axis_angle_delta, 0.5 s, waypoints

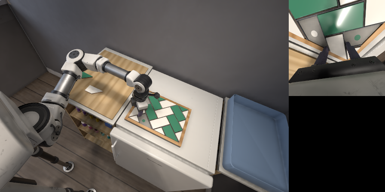R 632 -164 880, -1 0 -100, -49 -87 0, 57. Base. Camera 302 -382 1537, 52 31 -80, 65 -75 13

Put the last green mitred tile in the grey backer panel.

position: 0.0 0.1 1.9; rotation: 0.00 0.08 1.00 0.5; gripper: 5.5
